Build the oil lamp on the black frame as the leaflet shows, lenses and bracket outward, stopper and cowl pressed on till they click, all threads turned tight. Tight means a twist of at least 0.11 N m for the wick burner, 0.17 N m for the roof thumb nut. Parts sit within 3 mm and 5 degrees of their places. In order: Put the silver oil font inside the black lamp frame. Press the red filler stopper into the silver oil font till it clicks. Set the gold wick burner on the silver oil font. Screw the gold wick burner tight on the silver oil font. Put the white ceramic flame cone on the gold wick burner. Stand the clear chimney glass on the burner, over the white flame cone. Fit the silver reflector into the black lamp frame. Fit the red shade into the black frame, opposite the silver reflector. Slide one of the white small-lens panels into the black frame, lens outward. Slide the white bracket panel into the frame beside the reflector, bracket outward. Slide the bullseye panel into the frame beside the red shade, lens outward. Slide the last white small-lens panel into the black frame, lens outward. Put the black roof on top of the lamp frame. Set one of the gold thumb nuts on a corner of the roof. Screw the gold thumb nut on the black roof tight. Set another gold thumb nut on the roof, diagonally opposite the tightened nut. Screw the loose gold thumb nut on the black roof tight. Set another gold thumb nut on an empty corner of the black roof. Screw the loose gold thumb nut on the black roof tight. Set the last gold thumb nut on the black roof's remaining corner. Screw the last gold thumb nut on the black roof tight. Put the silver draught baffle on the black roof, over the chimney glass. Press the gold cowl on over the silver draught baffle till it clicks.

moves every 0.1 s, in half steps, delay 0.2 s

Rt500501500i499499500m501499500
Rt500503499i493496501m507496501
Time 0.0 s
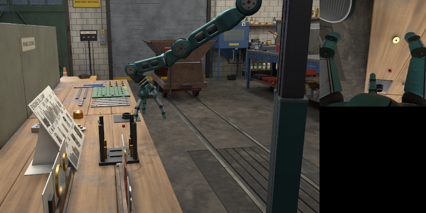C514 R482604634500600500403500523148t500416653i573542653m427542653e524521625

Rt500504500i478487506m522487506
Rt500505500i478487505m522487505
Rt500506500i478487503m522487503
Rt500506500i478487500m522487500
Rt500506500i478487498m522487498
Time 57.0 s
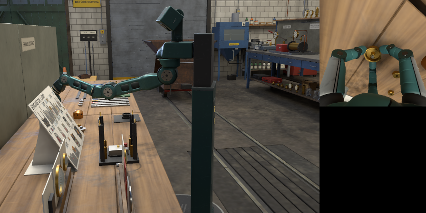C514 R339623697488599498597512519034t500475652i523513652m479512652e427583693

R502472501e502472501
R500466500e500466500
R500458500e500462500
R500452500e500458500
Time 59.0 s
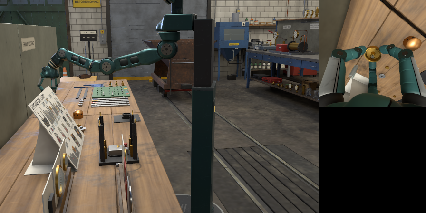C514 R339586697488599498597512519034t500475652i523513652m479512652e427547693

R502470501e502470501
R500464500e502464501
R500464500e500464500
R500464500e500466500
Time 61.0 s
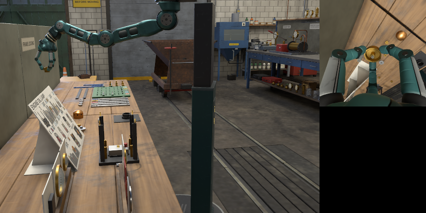C514 R339549697488599498597512519034t500475652i522513651m479512652e427509693

R501462498i487491494m514491494e500464500
R500462500e500464500
R500466500e502466501
R500468500e502466501
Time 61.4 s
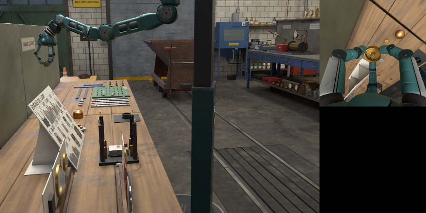C514 R339541697488599498597512519034t500475652i522513652m479512653e427501693

R502474501e502470501
R502480501i487491494m514491493e502476501
R500486500i487491494m514490493e502484501
Ri487491494m514490493
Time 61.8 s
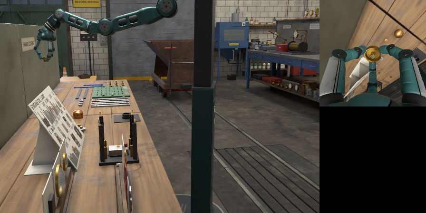C514 R339535697488599498597512519034t500475652i522513652m479512653e427495693

Ri487491494m514490493
Ri487491494m514490493
Ri487491494m514490493
Ri487491494m514490493
Ri487491494m514490493
Ri487491494m514490493 B500500503
Ri487491494m514490493 B500500507
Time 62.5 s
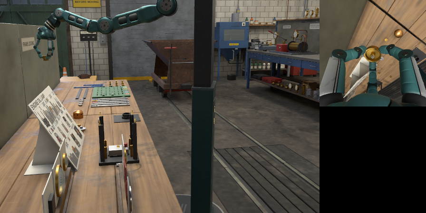C514 R339534697488599498597512519034t500475652i522513652m479512653e427494693

Ri487491494m514490493 B500500513
Ri487491494m514490493 B500500519
Ri487491494m514490493 B500500525
Ri487491494m514490493 B500500530
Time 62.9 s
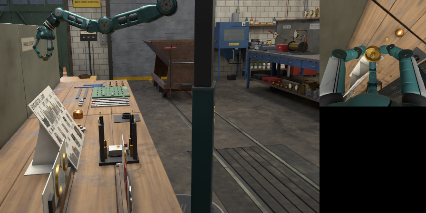C514 R339534692488599497597512522034t500475652i522513652m479512653e426494690

Ri487491494m514490493 B500500534
R501498498i487491494m514490493 B500500539
Ri487491494m514490493 B500500544
R501500498i487491494m514490493 B500500549
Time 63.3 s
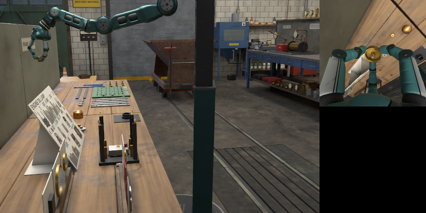C514 R338534671488599496594512533034t500475652i522513652m479512653e426494679

Ri487491494m514490493 B500500553
Ri487491494m514490493 B500500557
R501498498i487491494m514490493 B500500561
R501498498i487491494m514490493 B500500565
